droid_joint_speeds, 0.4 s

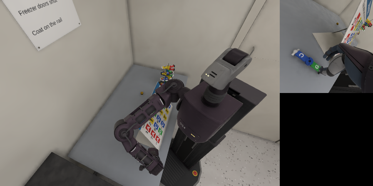R joints 78 6 -136 104 92 -75 -139, 274 -81 823, -1 0 -100, -54 -84 0, 30, tips 13 18 104, 20 60 105, 5 61 105, -8 34 55, -18 33 50. Torso joints 754. Base. Camera 442 99 1752, -35 -55 -76, -81 59 -5

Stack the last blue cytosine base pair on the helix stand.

[-0.11, -0.03, -0.03, -0.16, -0.05, 0.03, -0.07, 0.62, 0.000, 0.000, 0.000, 0.000, 0.000, 0.000, 0.000, 0.000, 0.000, 0.000, 0.000, 0.000, 0.000, 0.000, 0.000, 0.000, 0.000, 0.000, 0.000]
